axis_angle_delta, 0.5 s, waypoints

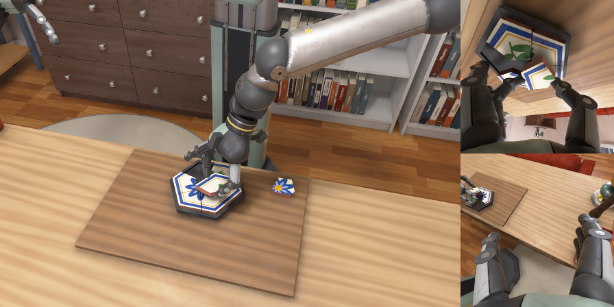R 460 -330 270, 61 46 -64, 60 -80 0, 126, tips 0 -75 145, 23 74 147, 0 74 147, -23 74 147. L 525 181 71, 28 -27 -92, 61 79 -5, 43, tips 0 32 145, 23 -83 143, 0 -28 146, -23 -87 142. Base. Camera 1019 418 693, -66 -27 -70, -37 93 0

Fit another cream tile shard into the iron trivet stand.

right position: 0.0 0.0 0.0; index: 0.0 0.0 0.0; middle: 0.0 0.0 0.0; ring: 0.0 0.0 0.0
left position: -5.2 -6.1 -0.5; rotation: 0.06 0.07 1.00 4.5; gripper: 2.8; thumb: 0.0 -1.3 -0.3; index: 0.0 0.4 0.1; middle: 0.0 2.0 -0.6; ring: 0.0 0.0 0.0
base: 0.0 0.0 0.0
